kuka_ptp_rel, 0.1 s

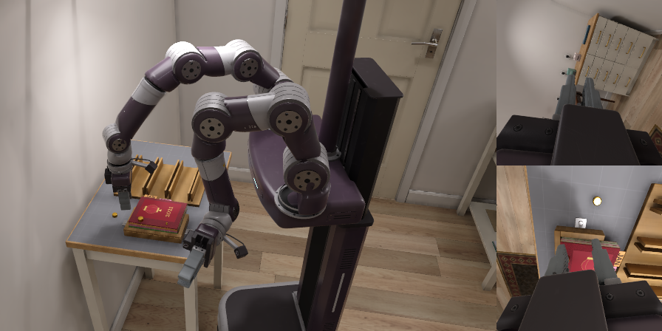R joints -18 47 25 69 1 40 16, 516 -43 100, 0 1 -100, 1 -100 -1, 37. L joints -11 21 68 104 72 -90 -70, 353 349 209, 48 88 -7, 8 -12 -99, 14. Torso joints 758. Base. Camera 355 991 1018, -15 -78 -61, -99 15 5

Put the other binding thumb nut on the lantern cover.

R: PTP_REL {A1 1.29, A2 2.46, A3 -0.88, A4 -2.27, A5 0.11, A6 0.92, A7 -4.16}
